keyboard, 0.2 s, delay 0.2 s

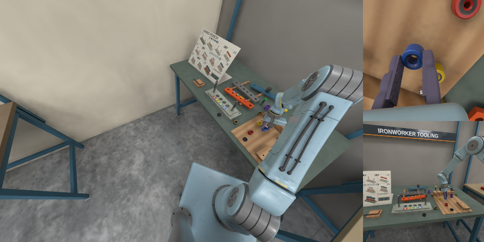R 510 651 381, -10 97 -24, -92 0 38, 26. Camera 700, 0 84 55, 100 0 0

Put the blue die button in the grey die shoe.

> a28 r24 w29 x25
